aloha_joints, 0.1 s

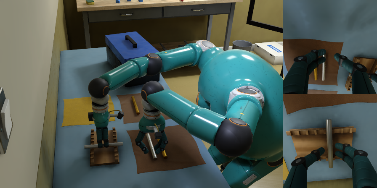R joints 132 3 -81 24 100 -92 -42, 591 136 57, 0 0 -100, -1 100 0, 26, tips 0 -22 145, 12 21 146, -12 22 146. L joints 126 91 -82 127 -73 87 67, 419 245 90, 0 0 -100, 100 7 0, 21, tips 0 20 146, 12 -18 146, -12 -18 147. Torso joints 337. Base. Camera 548 1032 788, -10 -86 -51, -99 12 0
[2.206, 1.581, -1.432, 2.208, -1.272, 1.522, 1.171, 0.17, 0.000, 0.020, 0.146, 0.012, -0.018, 0.146, -0.012, -0.018, 0.147, 2.308, 0.055, -1.419, 0.422, 1.744, -1.613, -0.726, 0.21, 0.000, -0.022, 0.145, 0.012, 0.021, 0.146, -0.012, 0.022, 0.146, 0.337, 0.000, 0.000, 0.000]

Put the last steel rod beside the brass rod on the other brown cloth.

[2.206, 1.581, -1.432, 2.208, -1.272, 1.523, 1.172, 0.17, 0.000, 0.020, 0.146, 0.012, -0.018, 0.146, -0.012, -0.018, 0.147, 2.288, 0.051, -1.420, 0.428, 1.732, -1.596, -0.723, 0.21, 0.000, -0.022, 0.146, 0.012, 0.021, 0.146, -0.012, 0.021, 0.146, 0.337, 0.000, 0.000, 0.000]
